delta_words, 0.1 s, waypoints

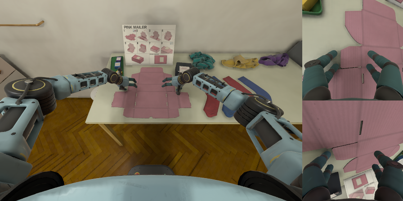R 141 567 535, -31 84 45, -94 -34 -1, 100, tips 18 -58 131, 19 58 131, -19 58 131, -19 -58 131. L -151 571 538, 31 83 46, 94 -34 -3, 70, tips 19 43 131, 19 -43 131, -19 -43 131, -19 43 131. Base. Head 0 54. Camera 1389, 0 82 58, 100 0 0

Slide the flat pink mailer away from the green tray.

R left 12 down 2 near 50 tipaway 0 open 1t500500500i500500500m500500500r500500500 L right 3 down 2 near 50 tipaway 0 close 1t500500500i500501500m500500501r500499500 B500500500
